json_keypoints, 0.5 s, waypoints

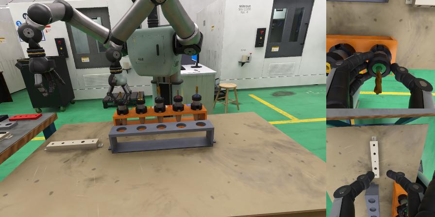R 598 -258 267, 0 1 -100, -87 -49 -1, 23, tips 0 -21 145, 23 103 129, 0 20 147, -23 103 129. L 362 -66 166, -1 0 -100, 40 -91 -1, 44, tips 0 29 144, 23 -22 145, 0 -33 147, -23 -23 145. Base. Camera 1060 501 450, -85 -39 -36, -40 91 -5
{"right": {"points": [597.5, -259.4, 387.0, 616.5, -247.4, 267.2, 578.9, -268.8, 266.8], "thumb": [0.0, -21.5, 145.0], "index": [23.0, 102.7, 129.1], "middle": [0.0, 19.5, 146.9], "ring": [-23.0, 102.7, 129.1]}, "left": {"points": [362.6, -66.9, 286.2, 374.6, -95.5, 166.0, 348.9, -37.4, 166.4], "thumb": [0.0, 28.5, 144.1], "index": [23.0, -22.0, 145.2], "middle": [0.0, -32.7, 146.7], "ring": [-23.0, -22.7, 145.4]}, "base": [0.0, 0.0, 0.000]}

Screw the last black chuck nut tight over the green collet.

{"right": {"points": [596.0, -259.0, 387.5, 616.0, -246.8, 267.8, 577.8, -268.4, 267.2], "thumb": [0.0, -21.7, 144.9], "index": [23.0, 102.4, 129.4], "middle": [0.0, 19.6, 146.9], "ring": [-23.0, 101.8, 129.7]}, "left": {"points": [359.5, -66.6, 288.2, 355.2, -91.2, 168.3, 364.7, -43.3, 168.1], "thumb": [0.0, 6.2, 136.0], "index": [23.0, -15.6, 143.5], "middle": [0.0, -10.4, 141.6], "ring": [-23.0, -15.3, 143.4]}, "base": [-0.3, 0.1, 0.000]}
